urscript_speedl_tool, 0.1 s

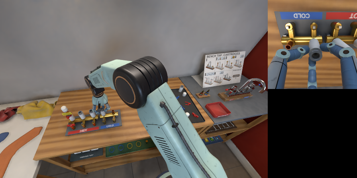R -207 592 395, -3 100 -3, -94 -2 33, 23, tips 0 -15 145, 24 13 146, -14 8 145. Base. Head -11 45. Camera 1561, 0 71 71, 100 0 0

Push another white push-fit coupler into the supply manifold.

speedl(in_tool([0.007, -0.008, -0.057, 0.00, 0.00, 0.00]), a=5)
rq_move(170)
set_thumb([0.000, -0.174, 0.011])
set_index([0.112, 0.076, 0.011])
set_middle([-0.139, 0.092, 0.010])
set_base([0.000, 0.000, 0.00])
set_head([0.00, 0.00])
